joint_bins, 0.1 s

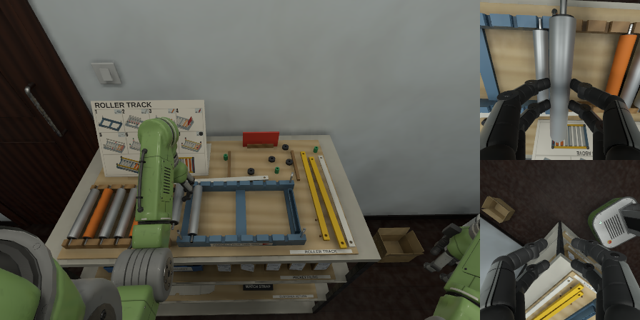R joints 32 -15 88 36 126 140 -55, 444 -425 1023, 0 0 -100, -85 53 0, 34, tips 18 -25 147, 18 24 146, -18 24 146, -18 -24 146. L joints 16 -9 66 61 107 162 17, 486 317 1017, 0 1 -100, -27 96 1, 24, tips 18 20 145, 18 -20 146, -18 -20 146, -18 19 146. Torso joints 800. Base. Head 14 47. Camera 111 18 1647, 66 16 -73, 24 -97 0

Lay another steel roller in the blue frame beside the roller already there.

128 128 128 128 128 128 128 68 128 128 128 128 128 128 128 128 128 128 128 128 119 134 109 140 133 123 142 19 128 128 128 128 128 128 128 128 128 128 128 128 128 128 128 128 128 128
